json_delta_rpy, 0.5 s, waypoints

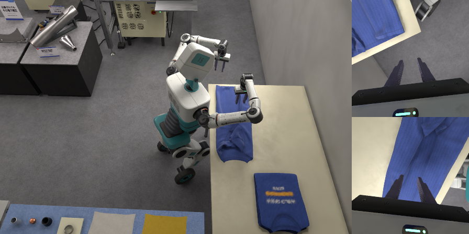R 410 -144 907, 0 0 -100, -93 37 0, 46. L 457 220 896, 0 1 -100, -70 71 0, 46. Base. Camera -522 -1001 2446, 24 51 -83, 89 -45 -2

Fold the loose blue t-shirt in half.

{"right": {"position": {"x": 59.3, "y": 42.9, "z": -12.7}, "rotation": {"roll": -0.3, "pitch": -0.1, "yaw": 25.9}}, "left": {"position": {"x": -23.7, "y": -35.4, "z": -12.3}, "rotation": {"roll": -0.2, "pitch": -0.3, "yaw": 33.3}}}
